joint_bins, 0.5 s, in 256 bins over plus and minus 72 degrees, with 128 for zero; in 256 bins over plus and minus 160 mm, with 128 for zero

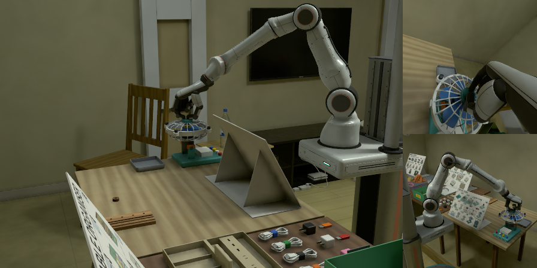R joints 40 19 105 13 18 -27, 593 -390 198, 6 -4 -100, 84 -53 7, 0, tips 25 55 149, 27 80 152, 9 62 98, -14 58 87, -30 57 79. Torso joints 584. Base. Camera 1097 1403 631, -29 -92 -26, -95 31 -1

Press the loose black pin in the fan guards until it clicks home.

128 127 128 127 129 129 12 128 128 128 129 129 128 128 128 130 128 128 130 128 128 129 128 128 128 128
